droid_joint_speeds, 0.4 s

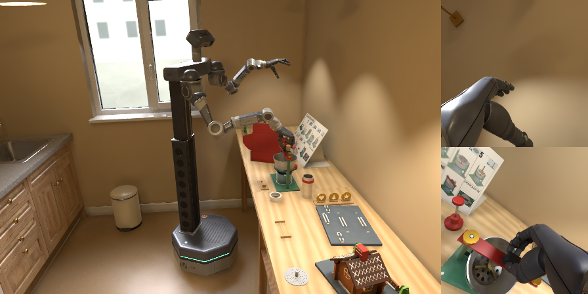R joints 27 50 -49 67 39 -65 -4, 647 -163 240, 1 0 -100, 93 37 1, 15, tips 14 30 124, 26 59 125, 5 60 124, -10 43 56, -21 41 51. L joints 83 69 -54 118 32 -59 37, 523 420 597, 73 22 -65, -62 -19 -76, 96, tips 15 12 123, 21 -106 124, 4 -106 125, -13 -107 122, -28 -104 102. Torso joints 809. Base. Camera 906 -1926 942, -33 87 -37, 94 34 -4

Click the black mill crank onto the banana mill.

[0.01, 0.01, 0.00, 0.02, 0.00, -0.04, 0.01, 1.00, 0.000, 0.000, 0.000, 0.000, 0.000, 0.000, 0.000, 0.000, 0.000, 0.000, 0.000, 0.000, 0.000, 0.000, 0.000, 0.01, 0.00, 0.00, 0.01, 0.00, 0.00, 0.00, 0.00, 0.000, 0.000, 0.000, 0.000, 0.000, 0.000, 0.000, 0.000, 0.000, 0.000, 0.000, 0.000, 0.000, 0.000, 0.000, 0.001, 0.000, 0.000, 0.000]
